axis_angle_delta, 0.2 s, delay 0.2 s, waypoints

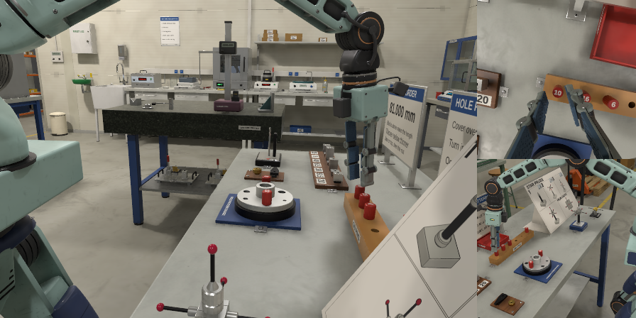R 669 222 92, 14 6 -99, 35 -94 -1, 33. Base. Camera 440 -459 301, -4 96 -26, 100 5 2

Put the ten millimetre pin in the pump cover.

position: 0.2 0.0 -1.5; rotation: -0.17 -0.81 0.56 0.2
base: 0.0 0.0 0.0
